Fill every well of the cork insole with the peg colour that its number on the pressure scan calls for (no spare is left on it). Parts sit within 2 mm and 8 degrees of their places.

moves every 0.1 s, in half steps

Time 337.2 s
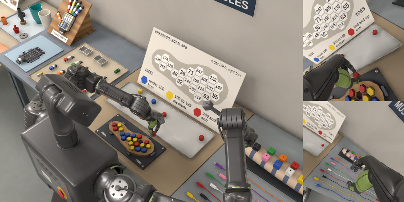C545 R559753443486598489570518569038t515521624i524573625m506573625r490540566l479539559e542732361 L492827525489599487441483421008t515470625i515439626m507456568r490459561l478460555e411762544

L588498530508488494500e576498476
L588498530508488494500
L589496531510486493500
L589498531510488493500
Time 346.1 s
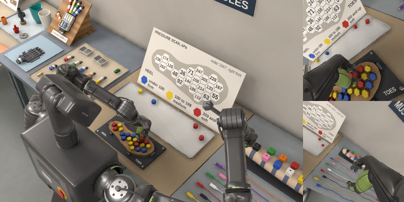C545 R559753443486598490570518569038t515521624i524573625m506573625r490540566l479539559e542732361 L475831519485597483433477430007t515468625i515437626m507456569r490459561l478460555e399762546

L499504499
L497504500
L497504500
L497504500
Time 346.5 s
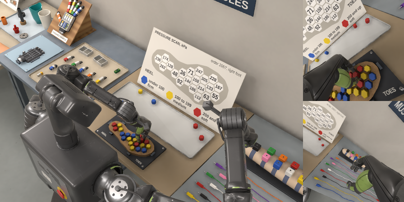C545 R559753443486598490570518569038t515521624i524573625m506573625r490540566l479539559e542732361 L475832519484597483433477429007t515468625i515437626m507456569r490459561l478460555e400763546

hold
L497502500
hold
L497498500
L497494500
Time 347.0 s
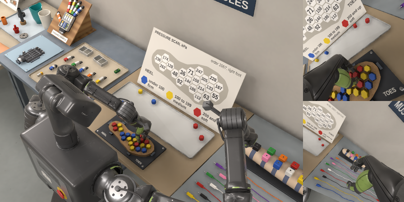C545 R559753443486598490570518569038t515521624i524573625m506573625r490540566l479539559e542732361 L475832519485597483433477429007t515469625i515438626m507456569r490459561l478460555e400763546

L497492500
L497490500
hold
hold
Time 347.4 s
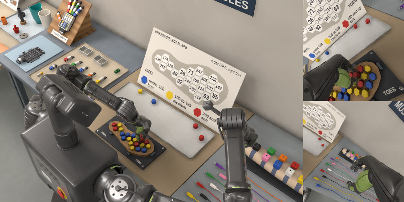C545 R559753443486598490570518569038t515521624i524573625m506573625r490540566l479539559e542732361 L475831519485597483433477429007t515469625i515437626m507456569r490459561l478460555e399763546

hold
L499502501
L499504501
L499504499
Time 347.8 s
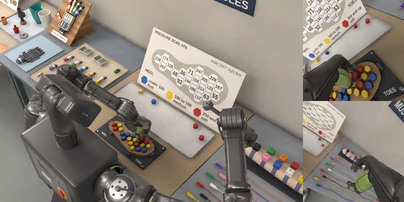C545 R559753443486598490570518569038t515521624i524573625m506573625r490540566l479539559e542732361 L475832519485597483433477429007t515469625i515438626m507456569r490459561l478460555e399763546

L499504499
L497506500e503498500
L497504500e503498500
Le503498500
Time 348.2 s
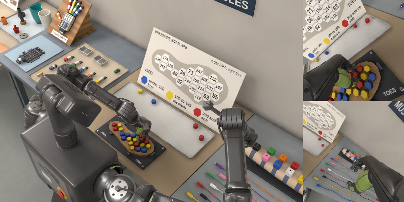C545 R559753443486598490570518569038t515521624i524573625m506573625r490540566l479539559e542732361 L475833519485597483433477429007t515469625i515438625m507456569r490459561l478460555e400763546

Lt502494498
L497498500
L497494500
L497492500
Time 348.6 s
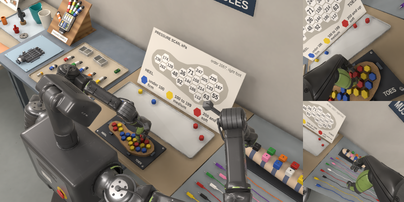C545 R559753443486598490570518569038t515521624i524573625m506573625r490540566l479539559e542732361 L475832519484597483433477429007t516469624i515438626m507456569r490459561l478460555e400762546

L497490500
hold
hold
hold
L497492500
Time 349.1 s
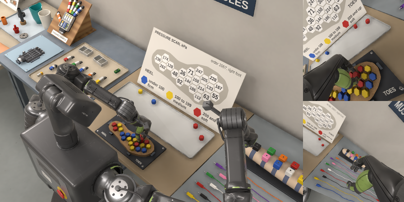C545 R559753443486598490570518569038t515521624i524573625m506573625r490540566l479539559e542732361 L475831519485597483433477429007t516469624i515437626m507456569r490459561l478460555e400762546

L497486500t500495499
L499482499
L499482501
L506486511501502499500
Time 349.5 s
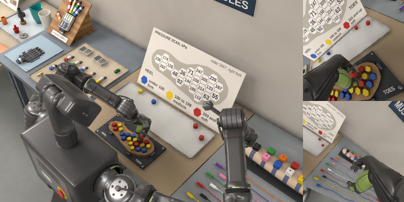C545 R559753443486598490570518569038t515521624i524573625m506573625r490540566l479539559e542732361 L475828519485597483433477429007t516469624i515437626m507456569r490459561l478460555e400760546

L513490524504502496500
L525494544506506494500
L536496563506508491500
L545496577507510490500e507490501
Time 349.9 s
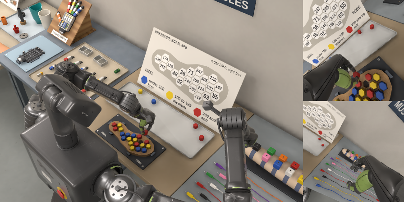C545 R559753443486598490570518569038t515521624i524573625m506573625r490540566l479539559e542732361 L481827529488598487430482431007t516469624i515437626m507456569r490459561l478460555e399759547

L551496586510512490500e513490501
L553498588511512489500t499494499e514494500
L552498587510512487500e518496498
L549500579510512487500
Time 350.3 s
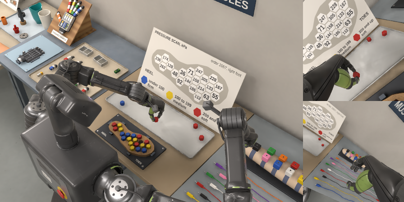C545 R559753443486598490570518569038t515521624i524573625m506573625r490540566l479539559e542732361 L493827548494600495423492437007t515469625i515437626m507456569r490459561l478460555e403757547

L542502569508510489500
L529506551506506491500
L517510531504504496500
L507520513503502497500
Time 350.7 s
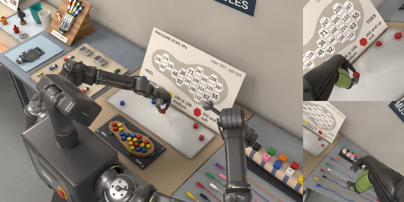C545 R559753443486598490570518569038t515521624i524573625m506573625r490540566l479539559e542732361 L501828560499600500419499441007t515468625i515437626m507456569r490459561l478460555e407759546

L501528501
L497526500
L497518500
L497512500
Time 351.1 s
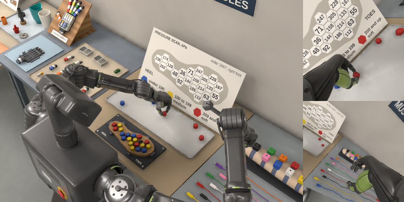C545 R559753443486598490570518569038t515521624i524573625m506573625r490540566l479539559e542732360 L501834561500600500419500442007t515468625i515437626m507456569r490459561l478460555e408762545

L499506499
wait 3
Lt500497499i500503499
Lt500499500i500501500
Lt500502500i500498500
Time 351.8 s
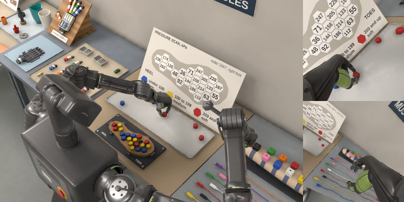C545 R559753443486598490570518569038t515521624i524573625m506573625r490540566l479539559e542732361 L501835560500600500419500441008t515469625i515437626m507456569r490459561l478460555e408763544

Lt500504500i500496500
Lt500509500i500491500m500500501r500500501l500500501
Li500493500m500500502r500501503l500500502
Lt500505500i500496500m500501503
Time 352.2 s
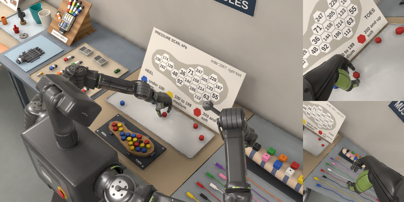C545 R559753443486598490570518569038t515521624i524573625m506573625r490540566l479539559e542732361 L501835560500600500419500442020t515477625i515429626m507456570r490459563l478460556e408763544

Lm500501503r500501503
Lt501500500m500500502r500500502l500500502
Lm500500502r500500502
Lt500499500l501500501
Lm500499502r500500501
Ll501501501
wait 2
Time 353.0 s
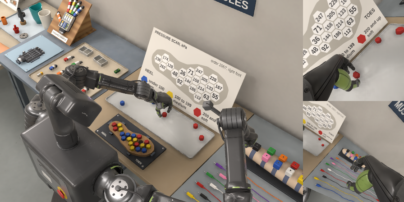C545 R559753443486598490570518569038t515521624i524573625m506573625r490540566l479539559e542732361 L501835560500600500419500441020t515477625i515429626m507456574r490460566l479461559e408763544

L497486500
L499474499
L506474491
L515484481
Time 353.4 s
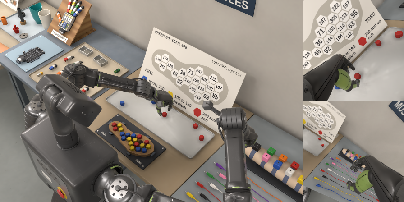C545 R558753443486598490570518569038t515521624i524573625m506573625r490540566l479539559e542732361 L502831559500600500419500441020t515477625i515429626m507456574r490460566l479461559e408761545

L535490467e539496491
L550494454e556498485
L562496443
L568496436
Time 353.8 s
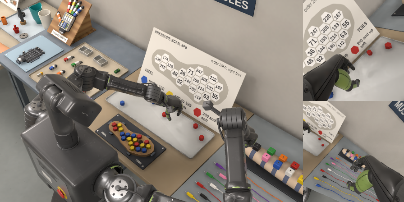C545 R559753443486598489570518569038t515521624i524573625m506573625r490540566l479539559e542732360 L514830549500600500419500442020t515477625i515429626m507456574r490460566l479461559e418761542

L570496434
L571498433e577506458
L571498433e580504452
L569496436e576506448
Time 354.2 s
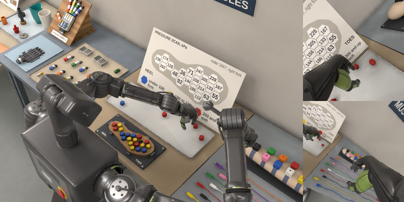C545 R559753443486598490570518569038t515521624i524573625m506573625r490540566l479539559e542732361 L529830536500600500419500441020t515477625i515429626m507456574r490460566l479461559e434763533

L563498441e567508445
L555500450e557506447
L539504463
L521506476
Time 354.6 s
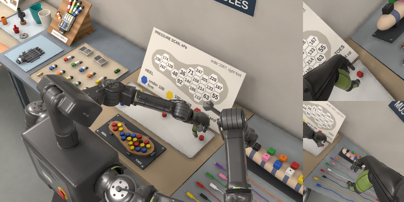C545 R559753443486598490570518569038t515521624i524573625m506573625r490540566l479539559e542732361 L541831525500600500419500441020t515477625i515429626m507456574r490460566l479461559e447764523

L508502489
hold
hold
hold
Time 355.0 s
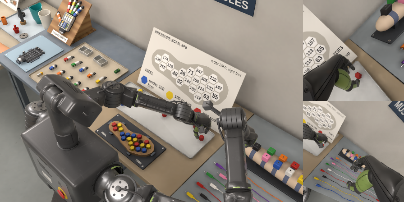C545 R559753443486598490570518569038t515521624i524573625m506573625r490540566l479539559e542732361 L543832523500600500419500441020t515477625i515429626m507456574r490460566l479461559e448765521

L499512501500504500500t500493500i500506500
L500524503500506500500
L500518500i500506500
L497506500500502500500t500494500i500507500
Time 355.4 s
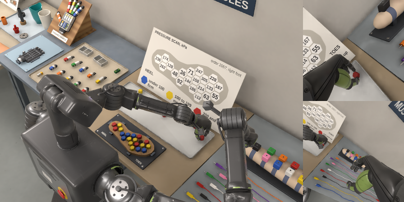C545 R559753443486598490570518569038t515521624i524573625m506573625r490540566l479539559e542732361 L543835523500600500417500444010t515470625i515435626m507456574r490460566l479461559e448767519

L496498501t500494500i500507500
Li501507500
Lt501495498i501505498m500500499r500500499
L497498500i501506498m500500497r500500497l500500498
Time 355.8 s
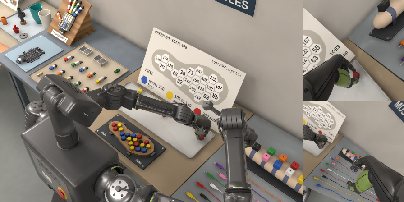C545 R559753443486598490570518569038t515521624i524573625m506573625r490540566l479539559e542732361 L543835524500600500417500444007t515469625i515438627m507456574r490460566l479461559e448767519

hold
L496496499m500500497r500500497l500500497
L496482499t500495499m500500497r500499498
L494468500
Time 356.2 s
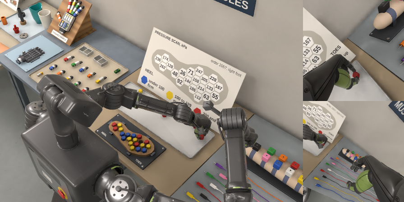C545 R559753443486598490570518569038t515521624i524573625m506573625r490540566l479539559e542732361 L543833524500600500417500444007t515469625i515438626m507456570r490459562l478461556e448766520

L484458499m500500498r500499498l500499498
L470458499499498501500
L449466498497496503500e468478539
L428480497494494506500e457482544
